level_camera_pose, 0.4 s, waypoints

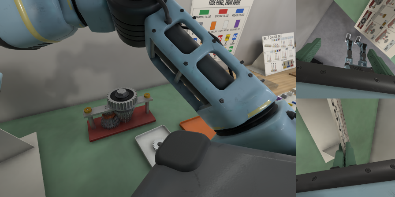R -406 215 209, -39 87 -30, -69 -49 -53, 3. L -414 95 -107, 0 100 0, 59 0 81, 110. Base. Head -54 36. Camera 493, 0 58 81, 100 0 0
R399554302461587470431451447003 L396524223500600500559500581110 B500500500 E500500

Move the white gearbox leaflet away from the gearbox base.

R392556301454587480421450465000
